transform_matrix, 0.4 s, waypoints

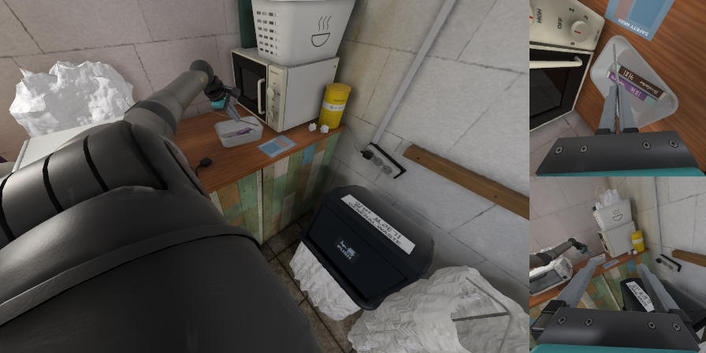R 395 -87 1096, 36 93 -7, 84 -36 -40, 80. L 370 683 917, 51 14 -85, -68 -53 -50, 4. Camera 58 65 1280, 41 56 -72, 81 -59 0
right matrix: 0.401 0.843 0.358 0.395 -0.086 -0.355 0.931 -0.087 0.912 -0.404 -0.070 1.096; gripper: 0.080
left matrix: 0.525 -0.684 0.507 0.370 -0.834 -0.534 0.143 0.683 0.173 -0.497 -0.850 0.917; gripper: 0.004

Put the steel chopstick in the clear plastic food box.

right matrix: 0.400 0.844 0.358 0.395 -0.086 -0.354 0.931 -0.087 0.912 -0.403 -0.070 1.097
left matrix: 0.499 -0.702 0.507 0.372 -0.855 -0.496 0.155 0.689 0.143 -0.511 -0.848 0.913; gripper: 0.000
